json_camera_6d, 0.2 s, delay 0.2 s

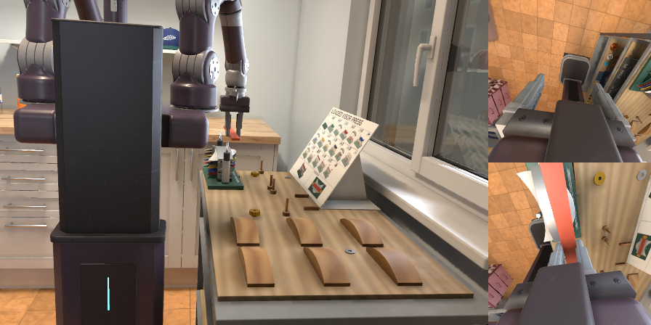R -37 -100 1502, -6 97 24, 99 2 17, 25. L -497 -221 1478, -6 97 23, 99 3 15, 94. Base. Camera 455, 6 -97 -24
{"right": {"position": [-0.037, -0.100, 1.502], "rotation": [-0.157, -0.248, 0.956, 0.986, 0.020, 0.167], "gripper": 0.025}, "left": {"position": [-0.497, -0.221, 1.478], "rotation": [-0.138, -0.241, 0.961, 0.988, 0.027, 0.149], "gripper": 0.094}, "base": [0.000, 0.000, 0.000]}

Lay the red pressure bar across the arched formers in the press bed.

{"right": {"position": [-0.050, -0.099, 1.509], "rotation": [-0.161, -0.245, 0.956, 0.985, 0.023, 0.172], "gripper": 0.000}, "left": {"position": [-0.496, -0.221, 1.478], "rotation": [-0.138, -0.242, 0.960, 0.988, 0.028, 0.149], "gripper": 0.094}, "base": [0.000, 0.000, 0.001]}
